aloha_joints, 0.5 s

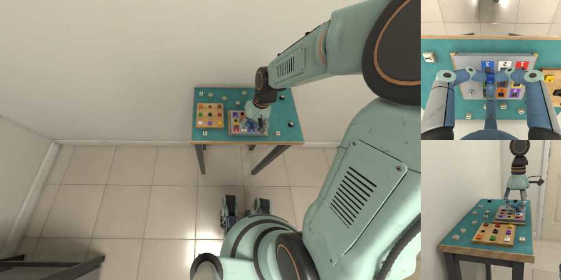R joints -11 19 117 -3 34 -53, 392 82 840, -1 0 -100, 40 92 0, 15, tips 0 -17 133, 14 8 133, -12 6 132. Torso joints 203. Base. Camera 36 216 1429, 41 5 -91, 11 -99 0
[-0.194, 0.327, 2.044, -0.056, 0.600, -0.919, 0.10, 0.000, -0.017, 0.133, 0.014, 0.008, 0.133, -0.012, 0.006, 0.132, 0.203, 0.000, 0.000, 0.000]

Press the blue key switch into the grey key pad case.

[-0.184, 0.334, 2.054, -0.063, 0.586, -0.922, 0.00, 0.000, -0.013, 0.130, 0.008, 0.002, 0.128, -0.009, 0.005, 0.131, 0.203, 0.000, 0.000, 0.000]
